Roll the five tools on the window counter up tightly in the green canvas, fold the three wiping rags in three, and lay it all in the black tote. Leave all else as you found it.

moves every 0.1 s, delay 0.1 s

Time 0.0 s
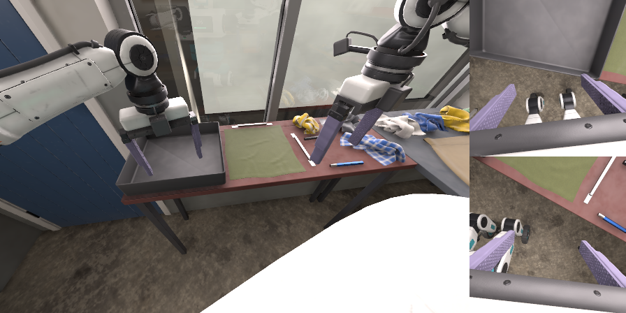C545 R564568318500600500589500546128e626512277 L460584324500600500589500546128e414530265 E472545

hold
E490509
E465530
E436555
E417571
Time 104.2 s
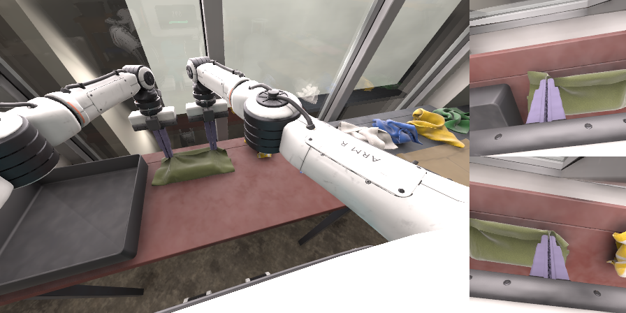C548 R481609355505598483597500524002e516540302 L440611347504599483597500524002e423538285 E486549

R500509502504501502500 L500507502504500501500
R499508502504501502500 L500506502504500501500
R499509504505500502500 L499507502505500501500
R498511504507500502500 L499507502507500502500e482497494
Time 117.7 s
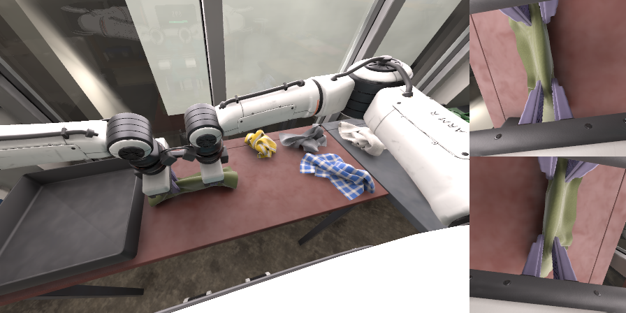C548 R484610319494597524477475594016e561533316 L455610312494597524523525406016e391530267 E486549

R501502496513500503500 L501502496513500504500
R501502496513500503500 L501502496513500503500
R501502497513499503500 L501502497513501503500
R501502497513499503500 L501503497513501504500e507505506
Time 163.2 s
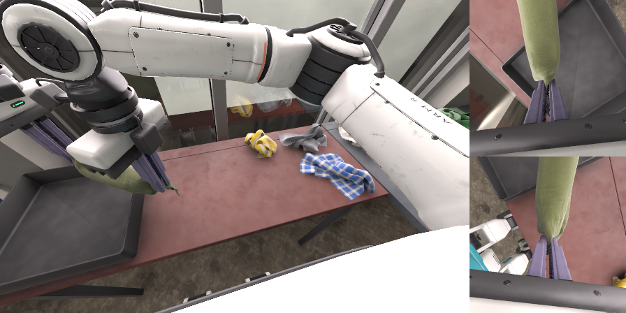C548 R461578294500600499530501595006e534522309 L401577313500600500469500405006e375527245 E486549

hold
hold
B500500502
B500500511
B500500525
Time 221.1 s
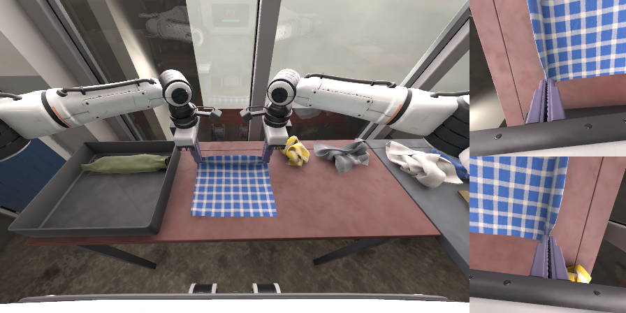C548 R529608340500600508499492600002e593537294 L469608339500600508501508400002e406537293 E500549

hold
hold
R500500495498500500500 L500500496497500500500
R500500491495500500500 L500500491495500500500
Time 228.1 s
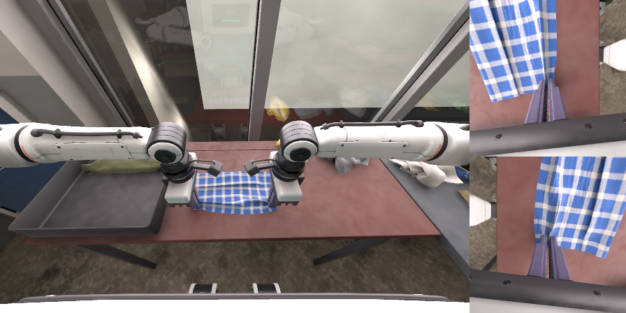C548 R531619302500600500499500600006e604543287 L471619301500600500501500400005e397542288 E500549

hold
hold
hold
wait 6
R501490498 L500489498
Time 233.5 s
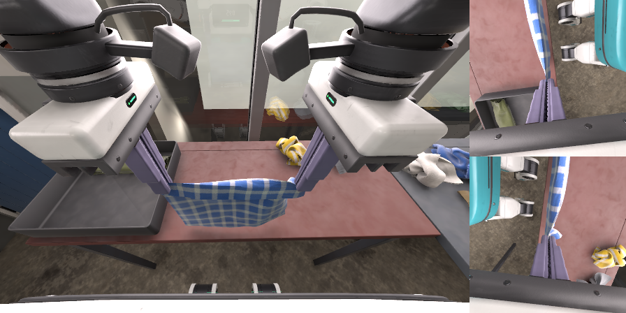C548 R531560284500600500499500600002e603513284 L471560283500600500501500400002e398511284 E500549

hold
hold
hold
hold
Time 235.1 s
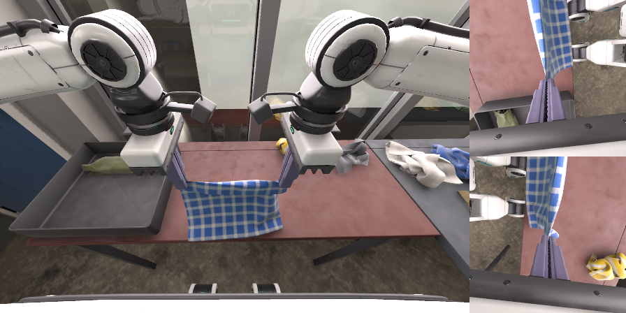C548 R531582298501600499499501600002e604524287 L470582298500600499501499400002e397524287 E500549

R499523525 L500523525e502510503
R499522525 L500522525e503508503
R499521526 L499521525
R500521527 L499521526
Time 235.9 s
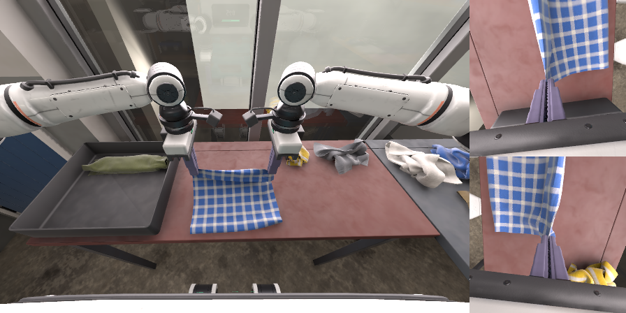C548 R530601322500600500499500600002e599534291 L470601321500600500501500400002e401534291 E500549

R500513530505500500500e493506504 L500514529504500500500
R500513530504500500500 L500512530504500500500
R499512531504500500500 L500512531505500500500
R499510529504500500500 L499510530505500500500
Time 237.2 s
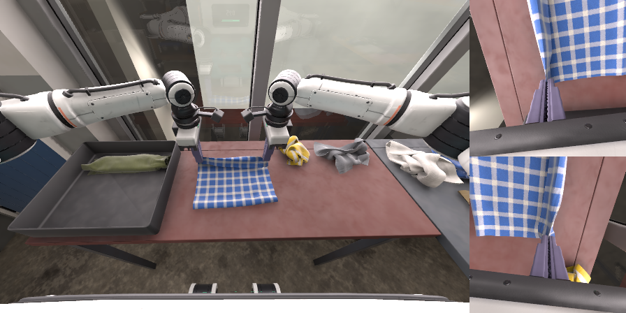C548 R530609340500600506497494600002e593538294 L470609339500600507503507400002e407538294 E500549

R500500491495496500500 L501500482494496500500e498497499
R500501489497498500500 L501502481
R500503487 L500504479
R500504487 L500505481
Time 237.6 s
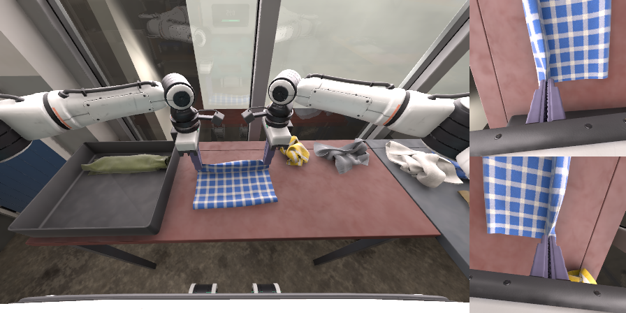C548 R530609336500600500493500600002e593538294 L471609330500600500507500400002e406538294 E500549

R500505489 L501506485
R500506494 L501506492
R500506498 L500506497
R500506500 L500506499
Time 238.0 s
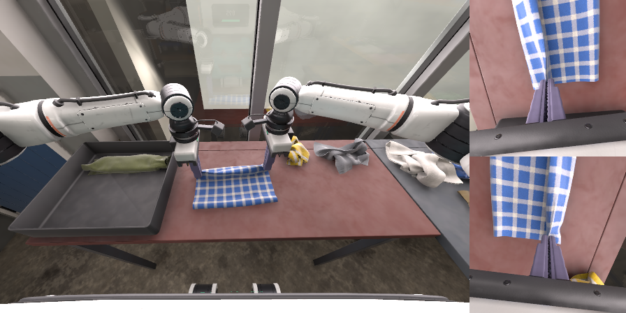C548 R530611332500600500493500600002e595540293 L471612325500600500507500400002e403539292 E500549

R500506500 L500506500
R500507502 L500506502
R500508504 L500507504
R500507505 L500507505
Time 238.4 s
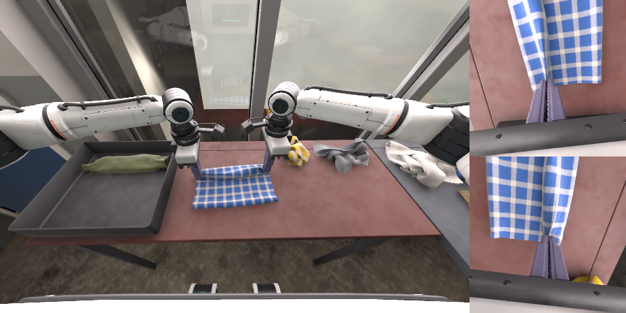C548 R530614332500600500493500600002e594541293 L471614325500600500507500400002e404540292 E500549

R500506506 L500506505
R500505506 L500505505
R500504505 L500504504
R500503503 L500502503
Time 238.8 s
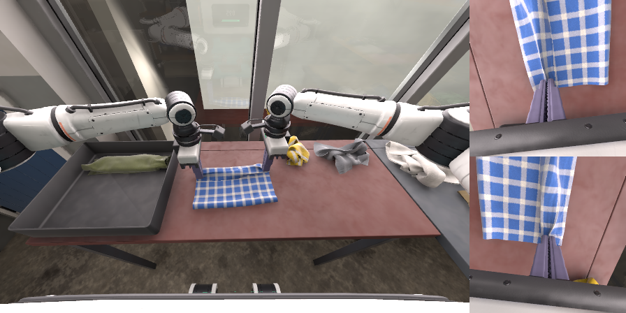C548 R530617335500600500493500600002e593542294 L471617327500600500507500400002e405542293 E500549

R500502503 L500501502
R500501502
hold
L500500500
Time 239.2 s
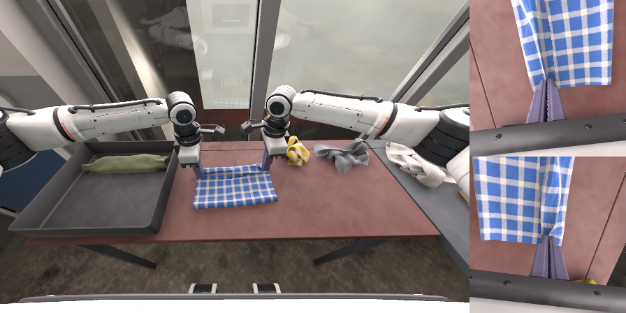C548 R530617336500600500493500600002e592543294 L471617328500600500507500400002e405542293 E500549

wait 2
R500496501
R500491503
R500489503
R500490501
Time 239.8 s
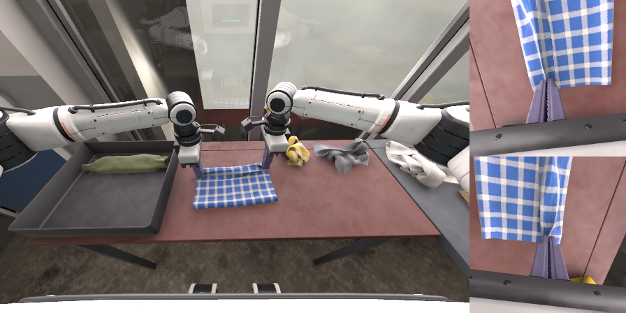C548 R530615337500600500493500600002e592542294 L471617328500600500507500400002e405542293 E500549

R499489499e499492501
R499488498e501490500
R500490497
R500493496
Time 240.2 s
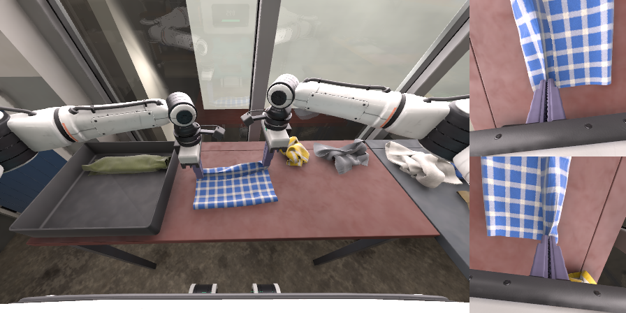C548 R530611336500600500493500600002e592539294 L471618328500600500507500400002e405542293 E500549

R499496494
R500499492
R500501491
R500501490
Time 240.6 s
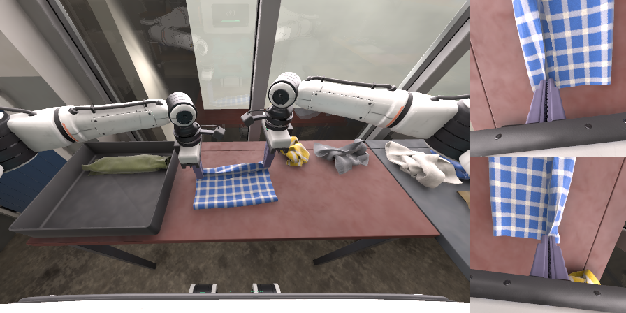C548 R530609333500600500493500600002e594539294 L471618328500600500507500400002e405542293 E500549

R500501493
hold
hold
hold
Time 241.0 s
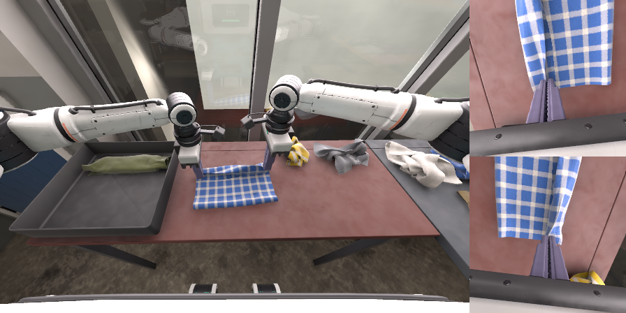C548 R530610331500600500493500600002e595539293 L471618328500600500507500400002e405542293 E500549

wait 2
R500500499493500499500
R500500498486500499500
R499500498484500499500
R500500498484500498500
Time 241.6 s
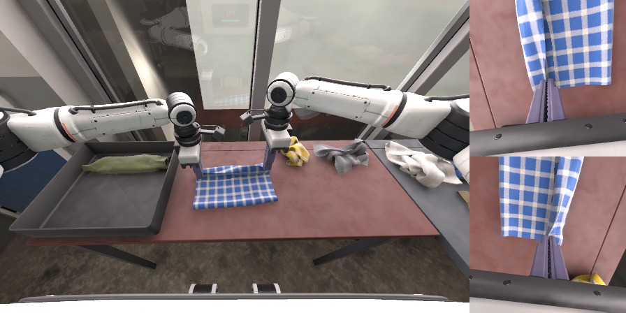C548 R530610331501599490493510599002e591539295 L471618328500600500507500400002e405542293 E500549

R500501498485500498500 L500500500
R500501498485500499500
R500501499485500499500
R500501500486500498500
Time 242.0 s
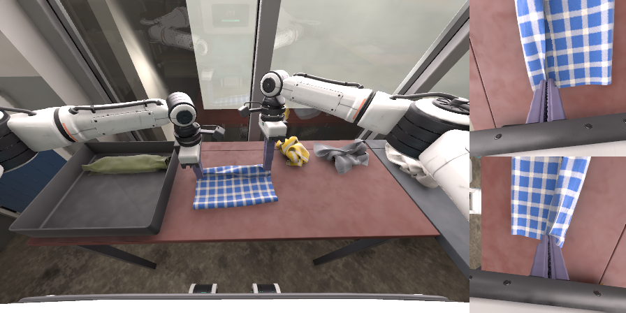C548 R530610330502594466494534594002e580542298 L471618328500600500507500400002e405542293 E500549

R500503500491500498500
R500506500
R501508501500500500500
R501509502501500501500
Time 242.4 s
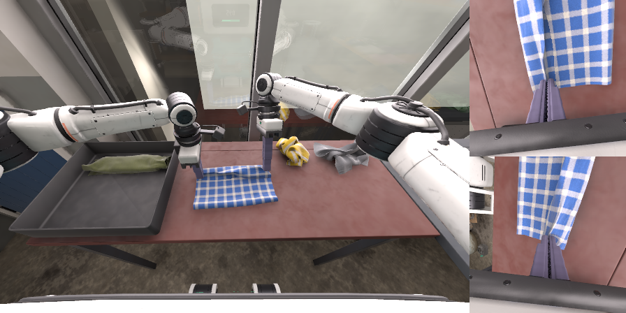C548 R530611330504588453494547588002e570544300 L471618328500600500507500400002e405542293 E500549

R501509505506500501500
R501508507511500501500
R501506508514500501500e525492497
R500505508514500501500e522493497
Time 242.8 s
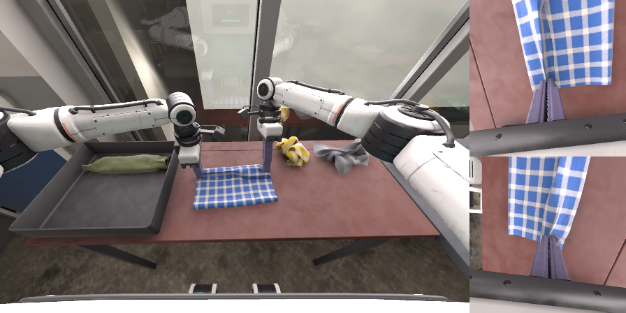C548 R530615331503592461493539592002e574545299 L471618328500600500507500400002e405542293 E500549

R500504507513500501500
R500503505512500502500
R500503504512500502500
R500503504512500501500
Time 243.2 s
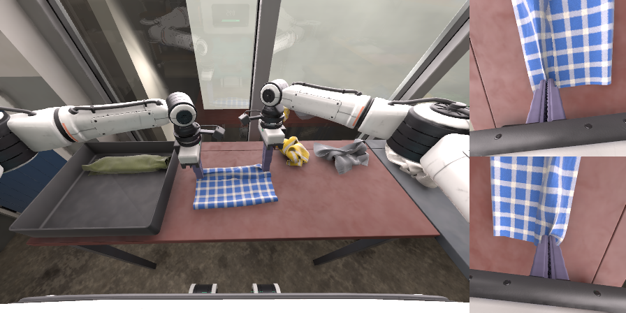C548 R530617334502598480493520598002e584543297 L471618328500600500507500400002e405542293 E500549

R500503503511500501500
R500502502511500501500
R500501501507500501500
hold
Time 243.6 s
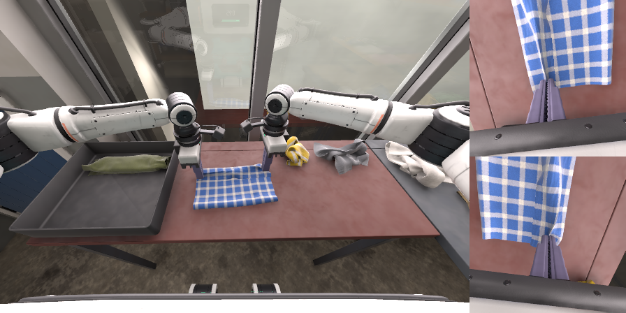C548 R530618336500600498493502600002e591543294 L471618328500600500507500400002e405542293 E500549

hold
hold
hold
hold
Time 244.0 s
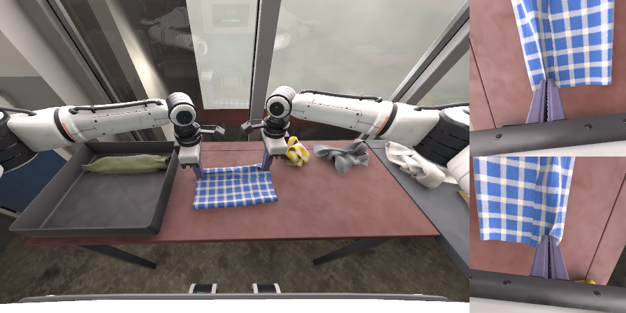C548 R530618336500600500493500600002e592543294 L471618328500600500507500400002e405542293 E500549

R500501500 L500501500
R500502500 L500502500
R500503500 L500503500
R500502500500500500510 L500502500500500500510
R500502499500500500507 L500501499500500500506
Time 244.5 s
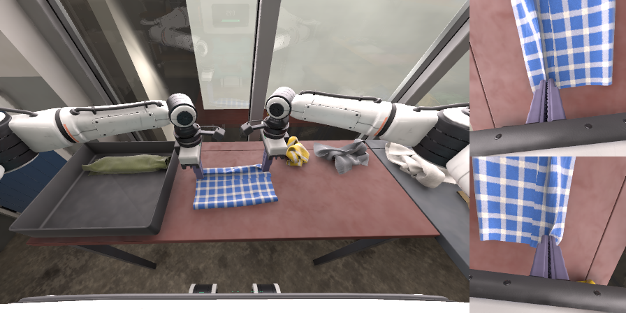C548 R530618336500600500493500600002e592543294 L471619328500600500507500400002e405543293 E500549

R500502498500500499511 L500501498500500500511
R501502497 L500500497
R501502497500500500512 L500500497500499500507
R501502496 L500500497
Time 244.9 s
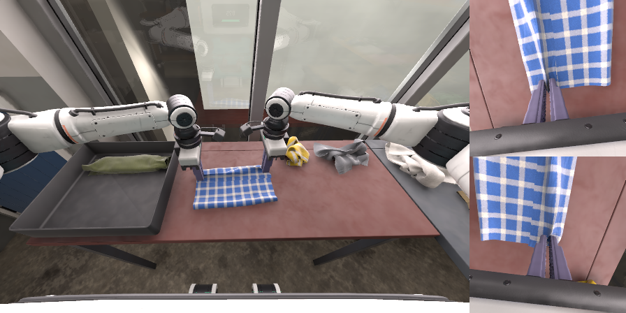C548 R530619335500600500493500600009e592543294 L471619327500600500507500400018e405543293 E500549

R501502496500500500506 L500501496500500500507
R501502496 L500501496
R501502496500500500506 L500500496500500500507
R501502496 L500500496
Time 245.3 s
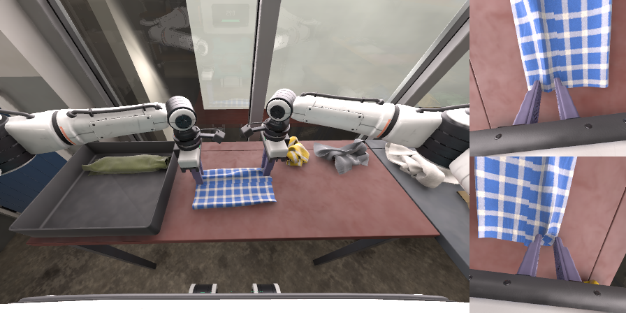C548 R530619334500600500493500600030e593543294 L471619326500600500507500400033e404543292 E500549

R501502496500500500506 L500500497499500500507
R501502496 L501501496
R501502496 L501501496
hold
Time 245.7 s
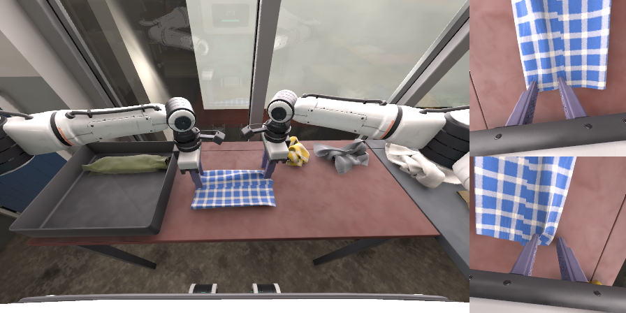C548 R530618332500600501493499600036e594543293 L471619324500600500507500400040e404543292 E500549

hold
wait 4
R500498499499502499500
R500495498499504499500e499495501
R500494499500504500500e501494500
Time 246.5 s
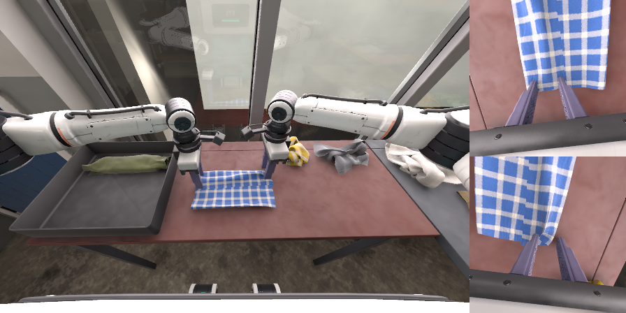C548 R530618332500600500494500600036e594543293 L471619324500600500507500400040e403543292 E500549

R500495499501504500495e501496500 L500500500
R499497496e501497500
R499499492500501500491 Le500499500
R499499491
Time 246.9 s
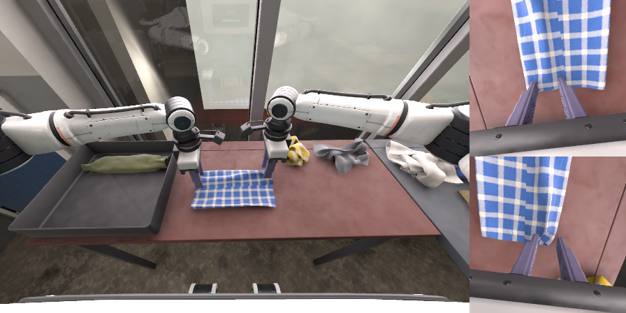C548 R530615331500600500499500600031e595540293 L471618324500600500507500400040e403543292 E500549

R499500491
R499504493
R499506497
R500507499
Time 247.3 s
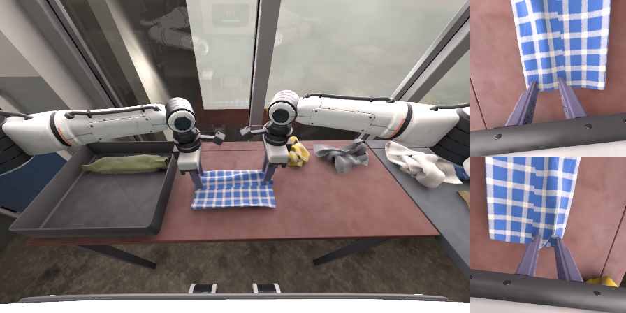C548 R530617327500600500499500600027e596541292 L471619324500600500507500400040e404543292 E500549

R500505500
R500503500
R500502500
hold
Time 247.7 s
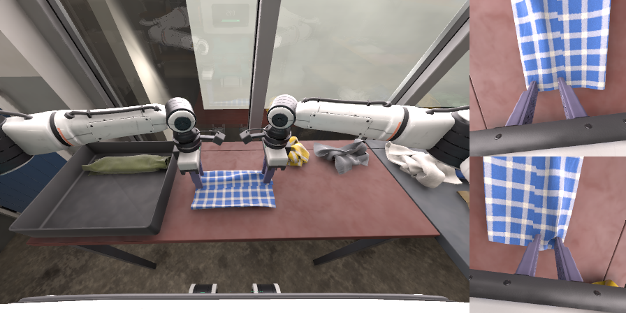C548 R529619327500600500500500600027e596542292 L471619324500600500507500400040e404543292 E500549

R500501500500500500506
R500501499
R500501497500500500513
R500501496
R501501496500499500509
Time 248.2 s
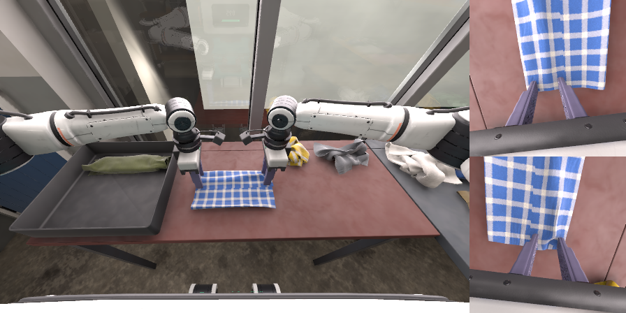C548 R529619326500600500500500600040e596542292 L471619324500600500507500400040e404543292 E500549

R500501496
R500501496499500500507
R500501496
R500501497
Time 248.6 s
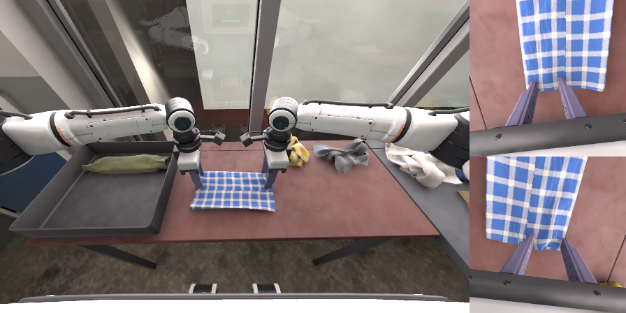C548 R530619324500600500499500600053e597542292 L471619324500600500507500400040e404543292 E500549

R500501498
hold
hold
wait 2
R500494499500501500500 L500494499500503500500
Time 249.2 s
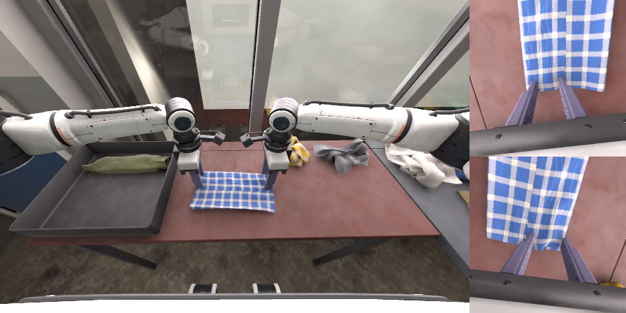C548 R530619324500600500499500600053e597542292 L471619324500600500507500400040e404543292 E500549

R500487498 L500487499500505500500
R500485498501501500500 L500486498500505500500
R500488496501502500492 L500489495500505500500
R499492487 L501491488
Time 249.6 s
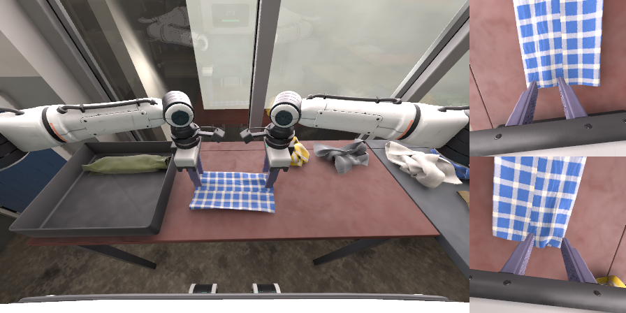C548 R530614323500600500501500600053e597540292 L471614323500600500500500400040e403541292 E500549

R499494476500500500484 L502493478500501500490
R498494463 L503495465e491496495
R497495455499500500493 L504496457e491496495
R497497456 L504497458e493499496
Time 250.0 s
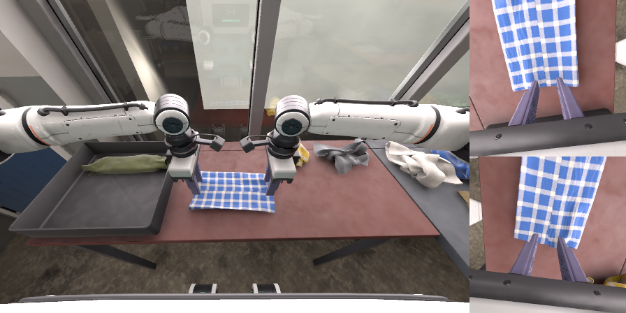C548 R529611310500600501501499600030e600539290 L472611311500600500498500400030e400539290 E500549

R498500462 L503499464e497500498
R499506472 L502506474e498502499
R500512483 L501513484
R500513492 L500514492
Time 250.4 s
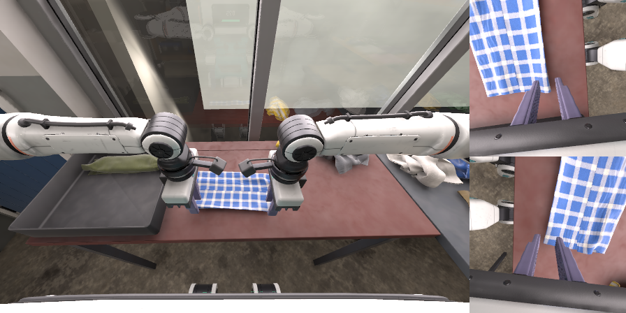C548 R528612295500600500502500600030e602539289 L473612297500600501499501400030e398539289 E500549

R500512497 L500511497
R500509500 L500509500
R500507501 L500507500
R500505500 L500505500
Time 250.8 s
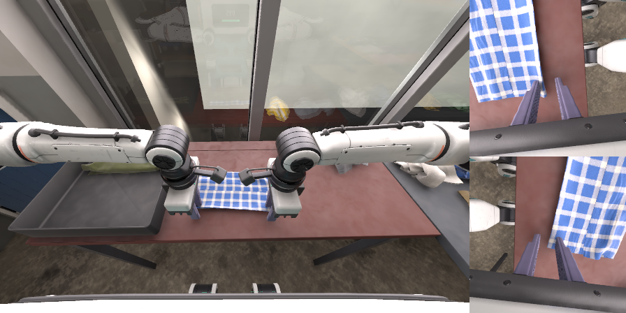C548 R528617294500600500502500600030e602542289 L473617296500600500499500400030e398542289 E500549

R500504500 L500504500
R500503500 L500504500
R500502500 L500504500
hold
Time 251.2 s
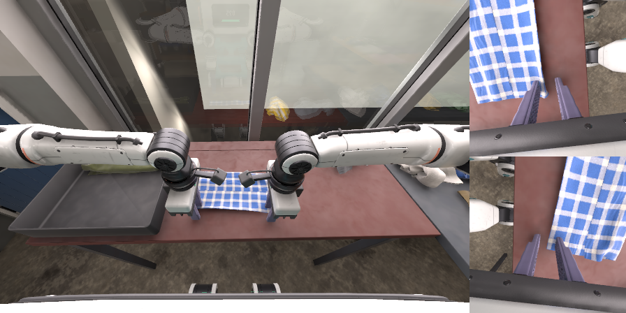C548 R528618294500600500502500600030e602543289 L473618296500600500499500400030e399542289 E500549

R500501500500500500496 L500502499500500500496
R500501501 L500501501
R500501502500500500492 L500501502500500500492
R500501503 L500501502
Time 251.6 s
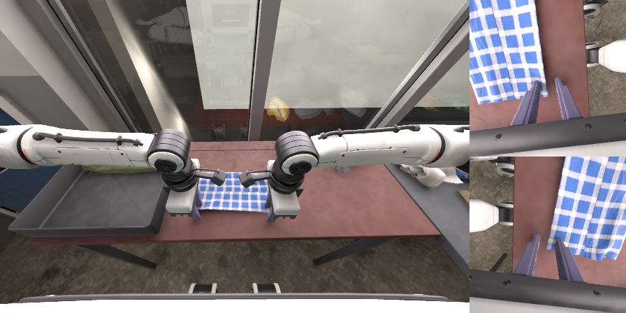C548 R528618294500600500502500600022e602543289 L473618296500600501499501400023e399543289 E500549

R500500502500500500496 L500500502500500500496
R500500503 L500500503
R500501503500500500496 L500500503500500500496
R499501503 L500500503
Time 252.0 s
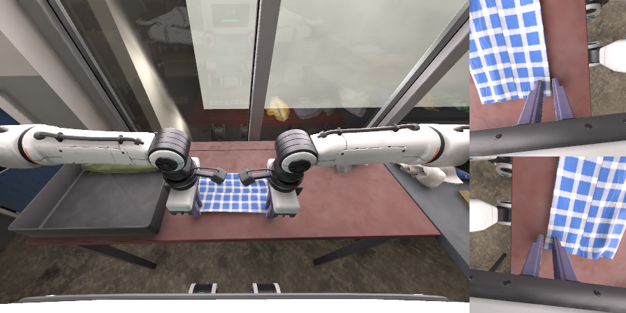C548 R528618295500600500501500600014e602543289 L473618297500600500499500400014e399543289 E500549

R499501502500500500493 L500501503500500500493
R500501504500500500493 L500501504500500500493
R500501505500500500495 L500502505
hold
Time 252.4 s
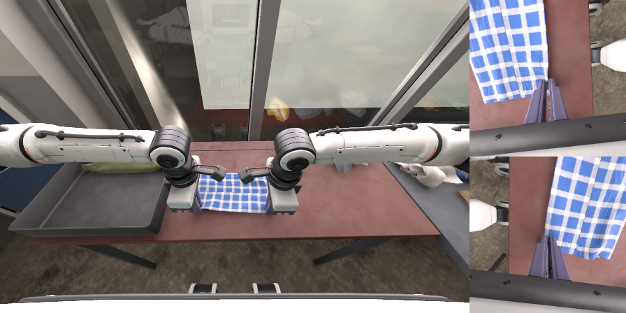C548 R528618297500600500501500600004e602543289 L473618299500600501499501400006e399543289 E500549

hold
hold
hold
hold
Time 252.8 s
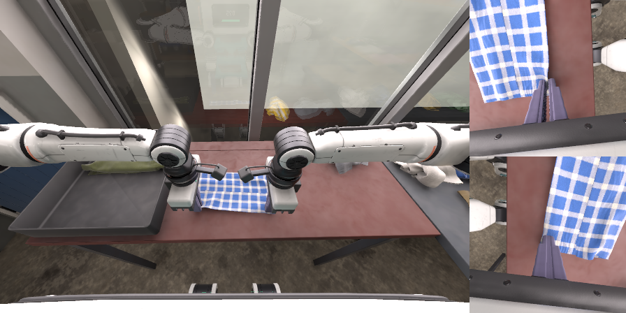C548 R528618297500600500501500600000e602543289 L473618299500600501499501400006e399543289 E500549

hold
R500495501500500500510
R500489500500500500514 L500501500
R500487500
R499487500500500500522e500489501 L500500500
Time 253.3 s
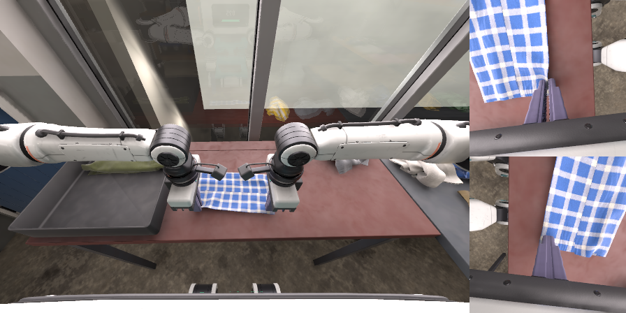C548 R528615297500600500501500600000e602542289 L473618299500600501499501400006e399542289 E500549

R494486501 L500496501
R489486502500500500511 L500492503500500500495
R486487503 L500489505
R484489503500501500507 L500486506
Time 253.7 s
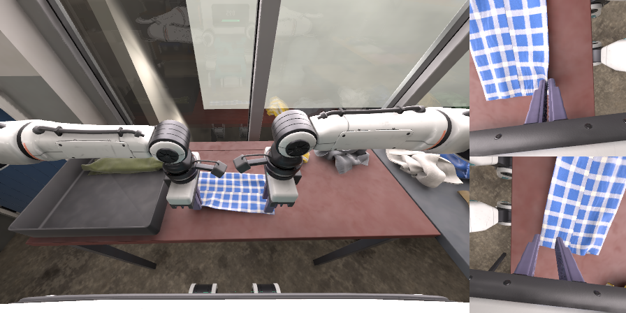C548 R524609298500600500501500600030e600538290 L473616300500600500499500400005e399542289 E500549

R485493503500503500500 L501487508
R487496503500506500507 L501489511
R488498503500507500500 L500491514
R489498503500507500500 L500492516
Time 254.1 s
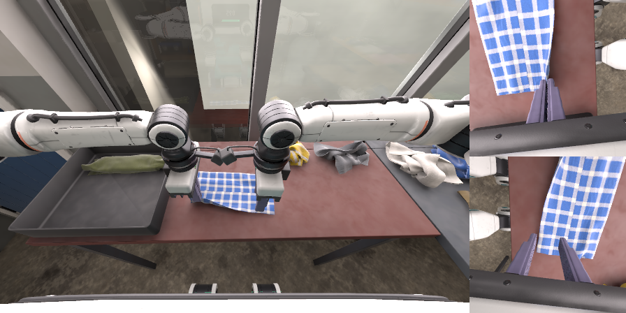C548 R518607299500600500508500600044e594537294 L473610304500600500499500400002e399539290 E500549

R494499502 L500495510
hold
hold
hold
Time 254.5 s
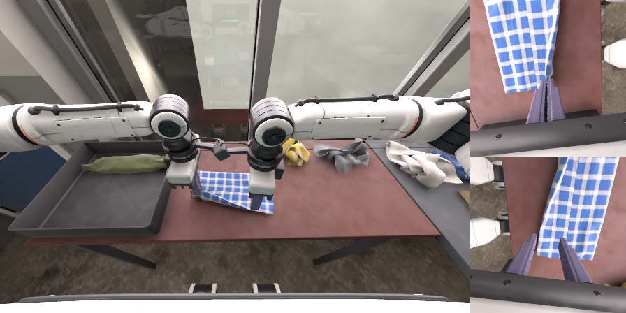C548 R516606300500600500513500599044e591537295 L473609307500600500499500400002e400538291 E500549

R499504499500502500500 L500501505500503500500
R498508498500504500506 L501501510500507500500
R498510498500505500500 L501500512500508500500
R499511498500505500500 L501500512500507499500
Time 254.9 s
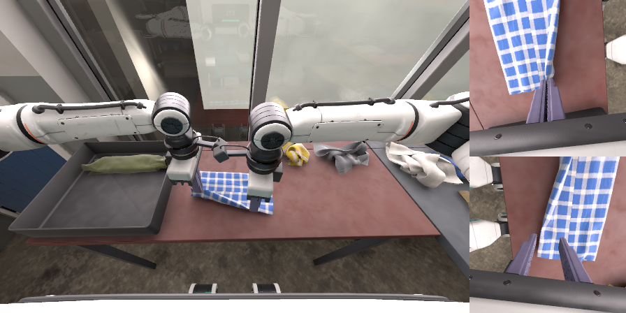C548 R516608299500600500516500599044e590537295 L473609310500600500492500400002e401538291 E500549

R499511498500504500500 L501501511500506499500
R499512499 L501502511500505500500
R499513500500502500500 L501503511500505500500
R499513500 L501504511501505500500
